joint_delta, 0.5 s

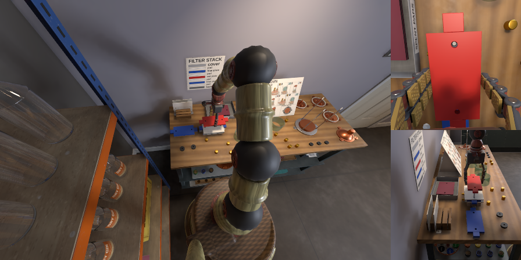R joints 17 26 19 97 0 39 86, 582 -167 131, -1 0 -100, -98 22 1, 81. Torso joints 266. Base. Camera 45 165 925, 52 -19 -83, -34 -94 0

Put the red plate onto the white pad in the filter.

R500504503499500494500492
